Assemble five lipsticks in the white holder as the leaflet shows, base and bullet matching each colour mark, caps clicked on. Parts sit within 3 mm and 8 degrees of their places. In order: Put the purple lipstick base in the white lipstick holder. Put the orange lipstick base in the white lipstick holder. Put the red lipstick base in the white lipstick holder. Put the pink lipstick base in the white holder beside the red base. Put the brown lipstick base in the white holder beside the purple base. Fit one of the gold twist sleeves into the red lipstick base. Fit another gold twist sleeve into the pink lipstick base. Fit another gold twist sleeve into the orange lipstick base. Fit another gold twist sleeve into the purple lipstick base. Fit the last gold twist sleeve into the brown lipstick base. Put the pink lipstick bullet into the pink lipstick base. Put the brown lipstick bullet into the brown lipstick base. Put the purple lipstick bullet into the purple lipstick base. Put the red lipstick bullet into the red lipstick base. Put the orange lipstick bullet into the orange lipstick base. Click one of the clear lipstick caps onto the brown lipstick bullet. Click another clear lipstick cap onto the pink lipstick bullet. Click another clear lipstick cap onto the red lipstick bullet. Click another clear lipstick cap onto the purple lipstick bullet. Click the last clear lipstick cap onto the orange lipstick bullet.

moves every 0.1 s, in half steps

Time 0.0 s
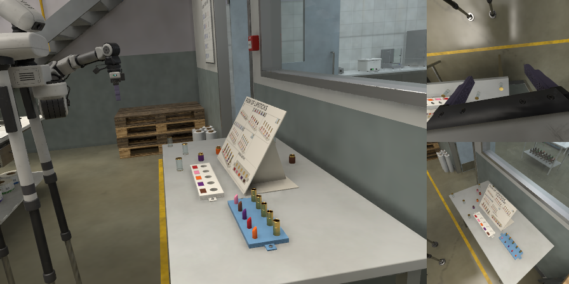C515 R379550658500600500471500596110e294512684

hold
B503499499
B512495497
B524490493
B535485490
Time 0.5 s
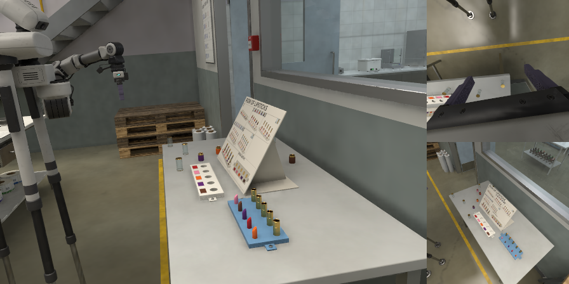C515 R384550656501600500472500596110e300512683

B545481487
B553477484
B558475483
B560474482
B561474482
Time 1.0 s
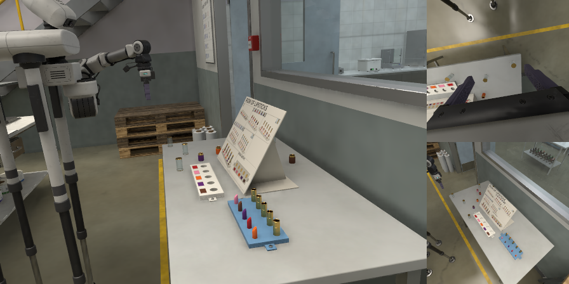C515 R421550645500600500478500598110e335512678

B558475482
B554477484
B546480486
B538484489
B527488492
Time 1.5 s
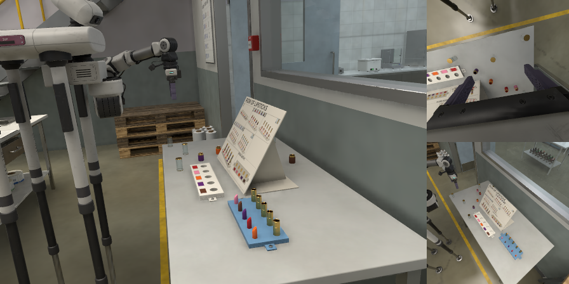C515 R451550633500600500483500599110e368512670

B515493496
hold
hold
hold
hold
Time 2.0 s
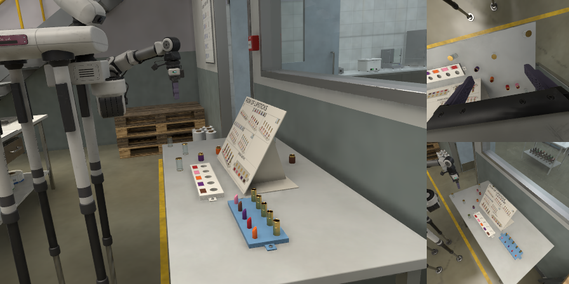C515 R453550632500600500484500599110e373512669

hold
hold
hold
R509516489500500500460
R518536475500500500460
R529558460500500500460
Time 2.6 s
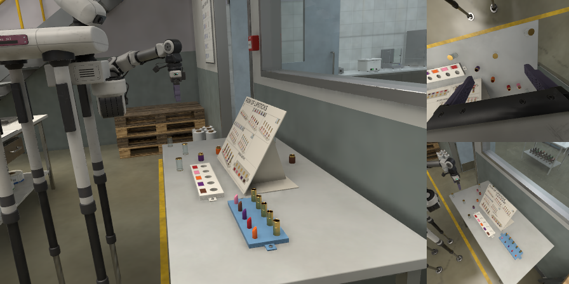C515 R455552631500600500484500599110e375513670

R536572451
R542580445e566500507
R542584443500500500460
R542584443500500500460
R542584443499500499473
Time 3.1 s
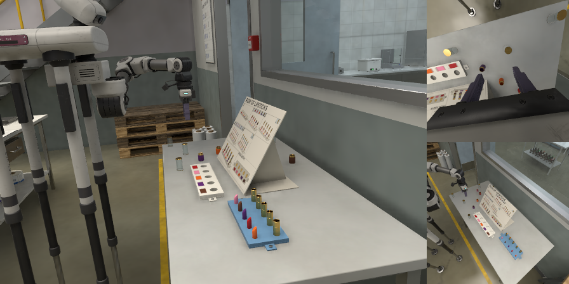C515 R465574616499600500484500599057e394514672

R542584443
R541586444
R541584447
R536580451
R526566463
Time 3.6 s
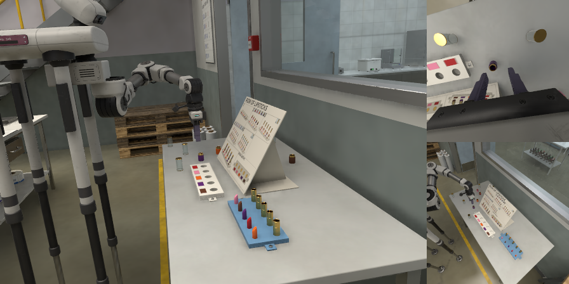C515 R475594603499600500484500599045e418520670

R517552480501500499500
R508536490
R503524497
R500512500
R500504500
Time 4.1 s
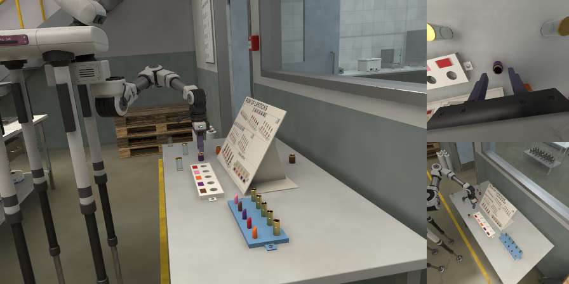C515 R478605599500600500484500599045e424524669

hold
hold
hold
R499506501
R499512501
R499520501
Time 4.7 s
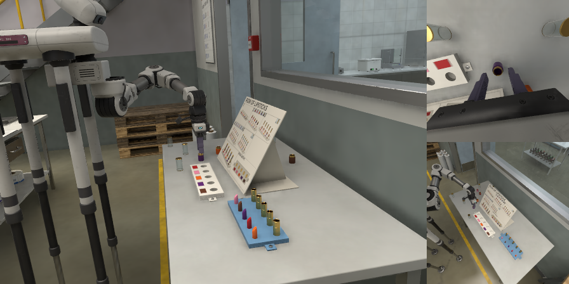C515 R478607599500600500484500599045e424525669

R500524500
R500528500
R500526500
R500518500
R500510500
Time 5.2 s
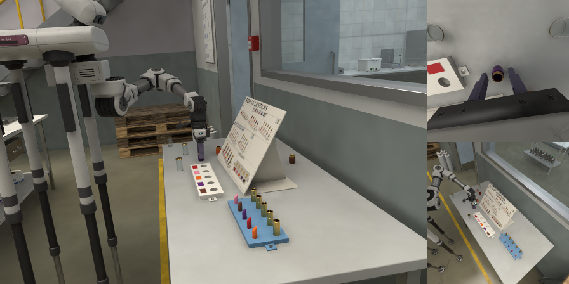C515 R478613599500600500484500599045e426528669

hold
hold
R500500500500500500460
R500500500500500500460
R500500500500500500460
R500500500500500500465
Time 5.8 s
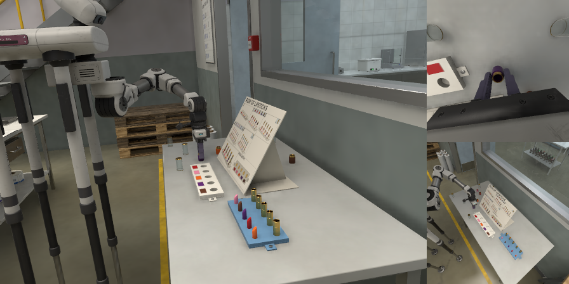C515 R478613599500600500484500599027e426528669

hold
hold
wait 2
R501484489
R504468472
R510464442
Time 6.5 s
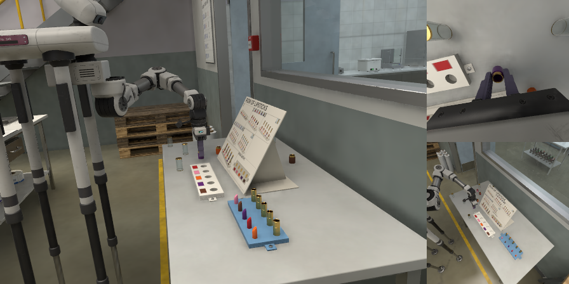C515 R478609595500600500484500599025e427527668

R516470413
R518476395
R518482389
R518486386
R518490386
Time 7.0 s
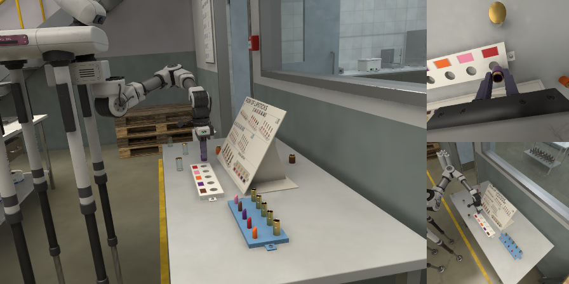C515 R482604567500600501484499599025e450525653

R520492388
R518494389
R518494389
R518496389
R518498389
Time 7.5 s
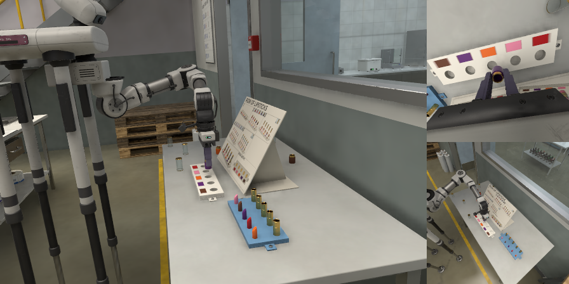C515 R487602541499600501484499599025e470526628

R516502396
R514508417
R510512442
R506518471
R502520490
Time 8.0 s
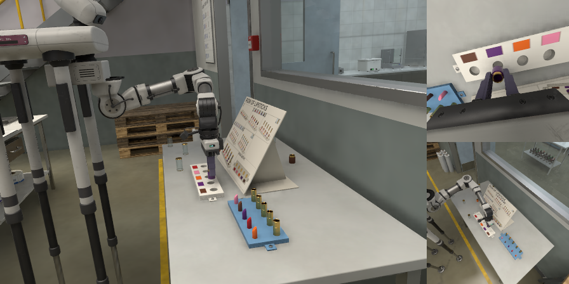C515 R490606522500600501484499599025e478529611

hold
R500504500
hold
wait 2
R496502501
R493508504
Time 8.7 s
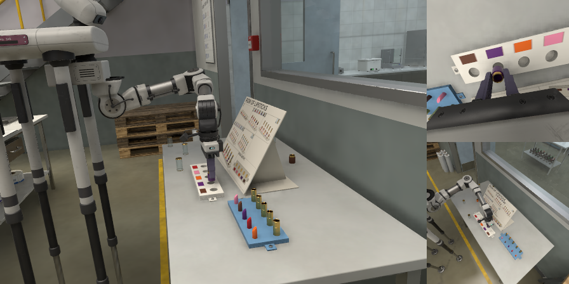C515 R489607522500600500484500599025e478530610

R494518503
R497524500500498500500
R500520500500484500500
R500510500499470499500
R500504500499462499500
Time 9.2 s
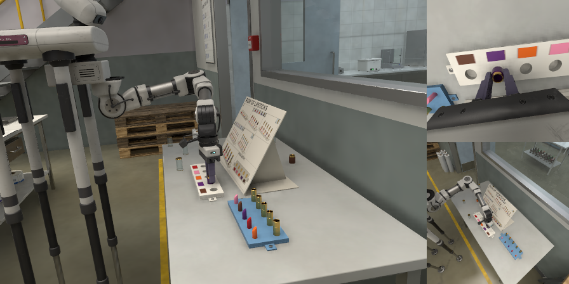C515 R489611522500600500473500596025e478531610

R500504500500460500500
R500506500500460500500
R500508500500462500500
R500504500500476500500
R500502500
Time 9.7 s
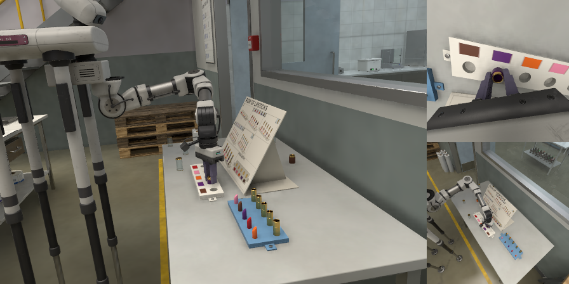C515 R489612522500600500444500583025e478531610

hold
hold
R500502500500500500519
hold
hold
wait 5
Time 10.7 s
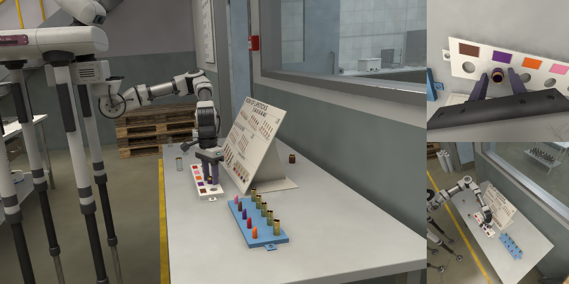C515 R489612522500600500444500583044e478531610

R500482500
R500462503
R501452518500502500500
R504454540
R505462568
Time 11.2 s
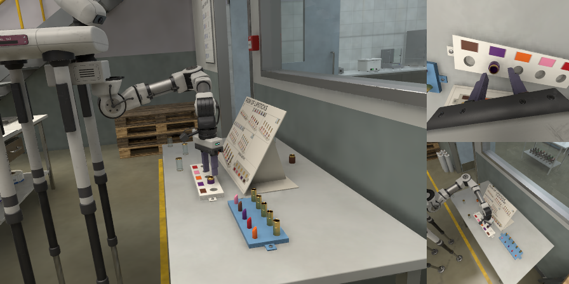C515 R489604526500600500444500583044e476526615

R507470594500502500500
R508478607
R507484609500504500500
R507488609
R509490611501502501500
